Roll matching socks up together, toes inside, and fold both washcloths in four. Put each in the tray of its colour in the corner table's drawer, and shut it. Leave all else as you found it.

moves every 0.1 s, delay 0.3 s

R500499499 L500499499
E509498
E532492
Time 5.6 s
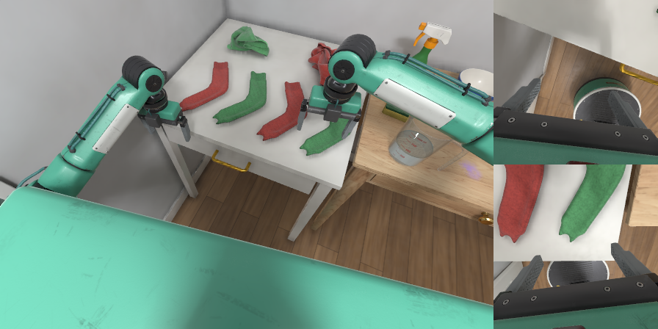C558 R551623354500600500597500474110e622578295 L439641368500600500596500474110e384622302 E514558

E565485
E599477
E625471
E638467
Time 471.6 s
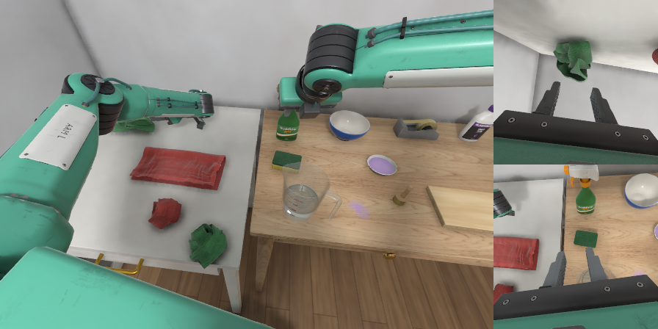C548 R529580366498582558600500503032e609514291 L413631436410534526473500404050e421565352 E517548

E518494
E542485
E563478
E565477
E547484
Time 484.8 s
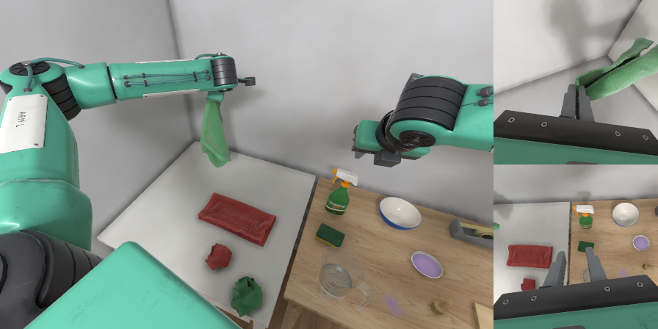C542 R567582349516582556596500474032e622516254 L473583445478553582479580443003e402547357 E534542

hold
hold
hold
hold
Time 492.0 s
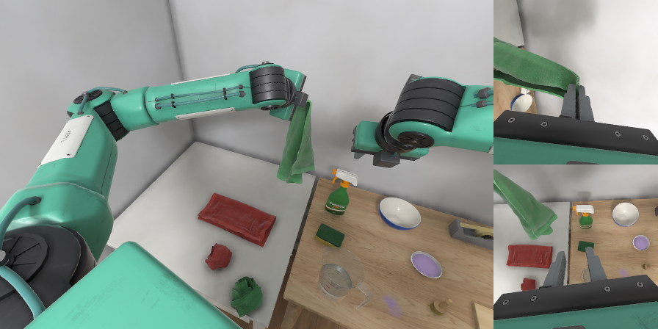C542 R567582349515582556596500474032e622516254 L538574403551549571528413540003e419564364 E534542

hold
hold
hold
hold
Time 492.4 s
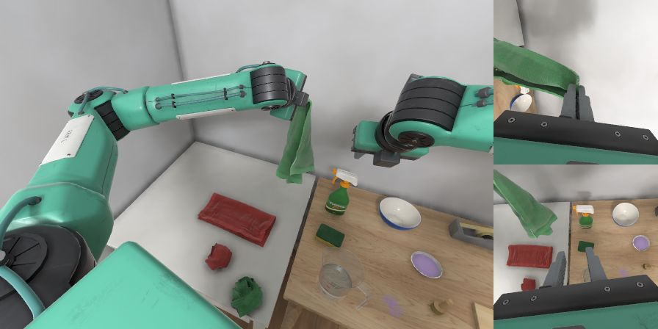C542 R567582349516582556596500474032e622516254 L538574402551549571528413540003e420564364 E534542

hold
hold
hold
hold
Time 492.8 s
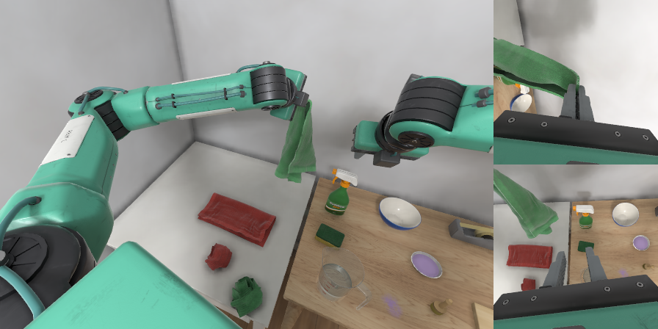C542 R567582349516582556596500474032e622516254 L538574402551549571528413540003e420564364 E534542

hold
hold
hold
hold
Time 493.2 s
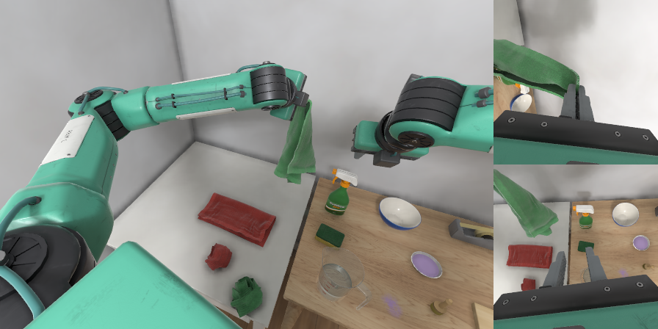C542 R567582349515582556596500474032e622516254 L538574402551549571528413540003e420564364 E534542

Le505510500
L501498498e508523500
Le511532499
Le513536498
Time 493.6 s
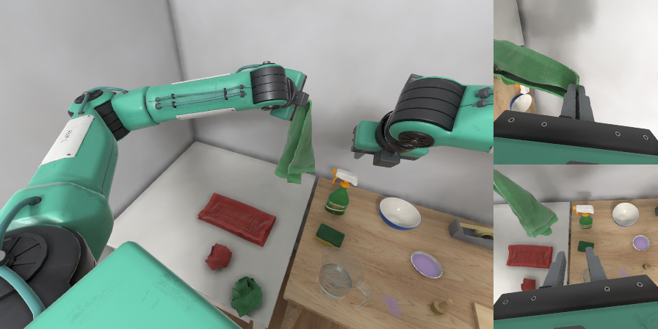C542 R567582349516582556596500474032e622516254 L538574402551549571528413540003e420564364 E534542

Le515537496
Le517538495
Le520539493
L501499498e523539492
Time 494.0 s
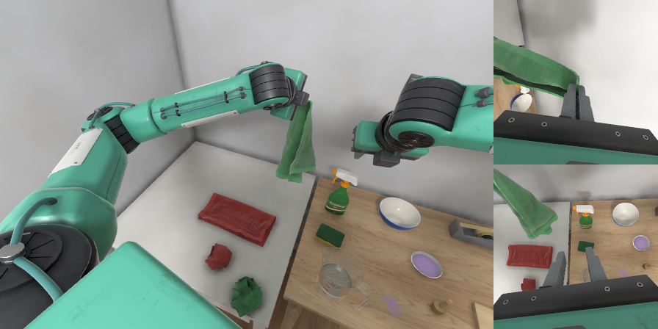C542 R567582349515582556596500474032e622516254 L538574402551549571528413540003e423576364 E534542

Le526539490
Le528539488
L501498498e531539485
Le534538483
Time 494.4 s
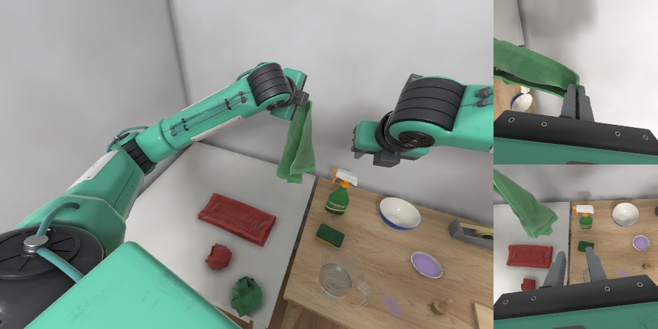C542 R567582349516582556596500474032e622516254 L538574402551549571528413540003e430592361 E534542

Le537535482
Le539533480
L501497498e541530478
Le543527476
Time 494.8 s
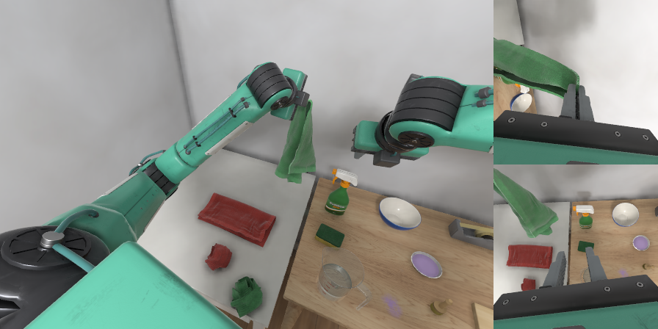C542 R567582349516582556596500474032e622516254 L538574402551549571528413540003e442608355 E534542

Le544523475
Le545520474
Le534513479
hold
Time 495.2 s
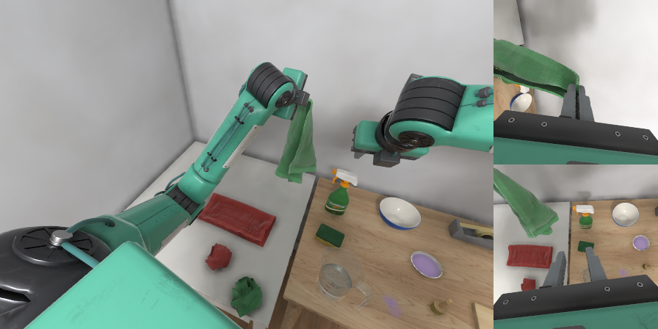C542 R567582349516582556596500474032e622516254 L538574402551549571528413540003e459621345 E534542

L499498499
hold
hold
hold
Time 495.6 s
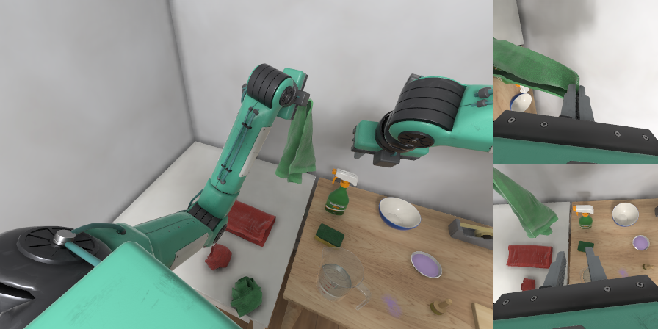C542 R567582349515582556596500474032e622516254 L538574402550549571528413540003e471627337 E534542

hold
hold
hold
hold
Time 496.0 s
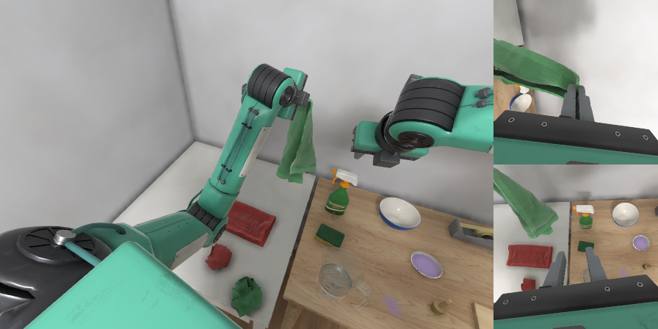C542 R567582349515582556596500474032e622516254 L538574402550549571528413540003e471627337 E534542

hold
hold
hold
hold
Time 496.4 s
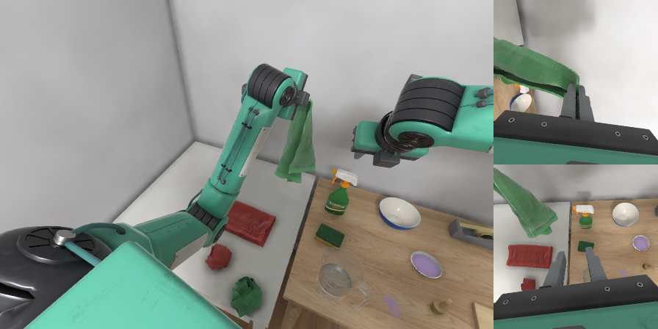C542 R567582349515582556596500474032e622516254 L538574402550549571528413540003e471627337 E534542

hold
hold
hold
B495504502
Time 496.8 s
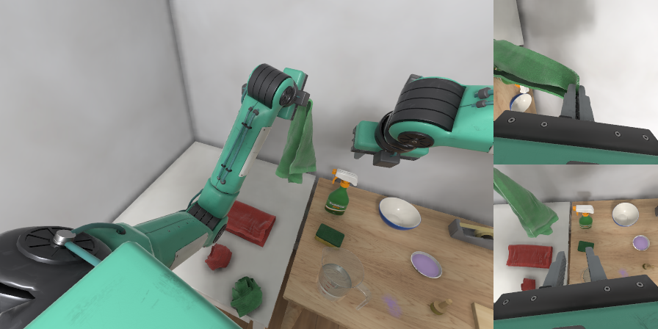C542 R567582349515582556596500474032e622516254 L538574402550549571528413540003e471627337 E534542

B486509505
L497498498501500499500 B477515508
B469521511
B461527514
B454531516
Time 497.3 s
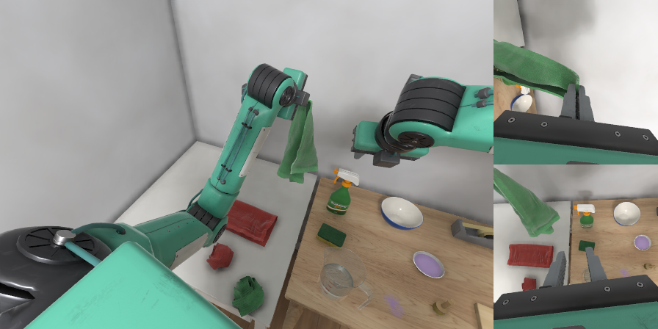C542 R566583349515582555596500474032e620516253 L538575402550550571529413541003e469627336 E534542

B449533518
B446535519
B443537520
B443538520
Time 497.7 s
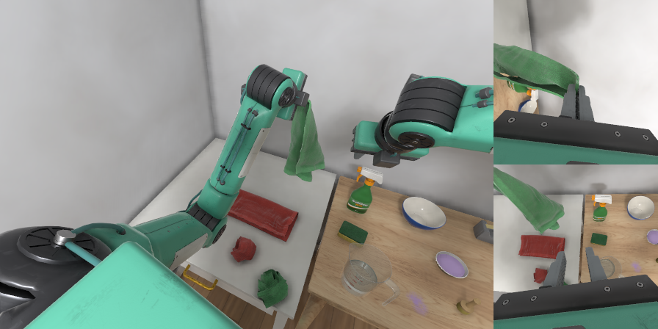C542 R566582349515582556596500474032e621516254 L538574402550549571528413540003e470627337 E534542

B444537520
B446535520
B450533518
B456529516
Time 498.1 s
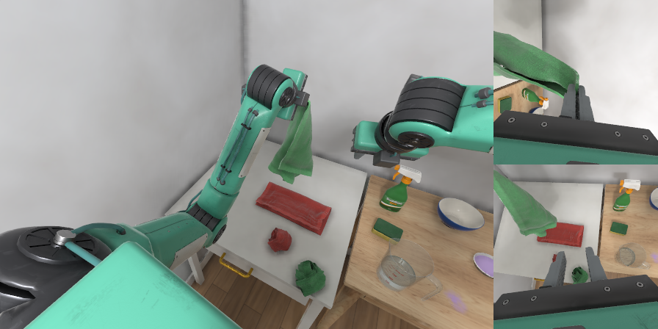C542 R566582349515582556596500474032e622516254 L538574402550549571528413540003e471627337 E534542

B463525513
B471520511
B480514508
B488508504
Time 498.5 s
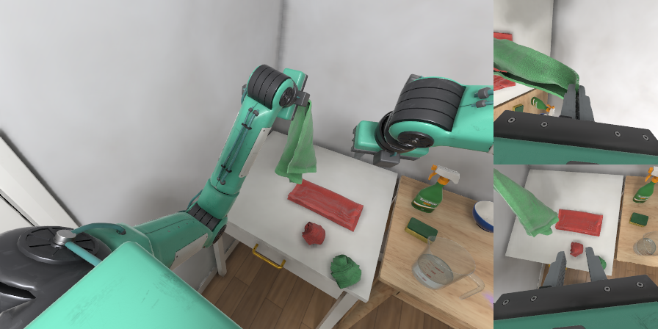C542 R567582349516582556596499474032e623516254 L539574403551549571528413540003e472627337 E534542

hold
hold
hold
hold
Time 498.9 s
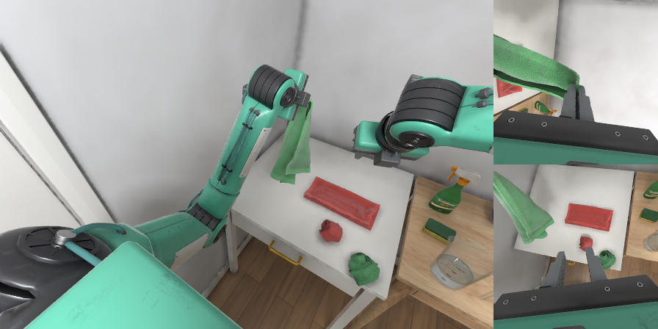C542 R567582350516582556596499474032e624517254 L539574403551549571528413540003e473627337 E534542

hold
hold
hold
hold
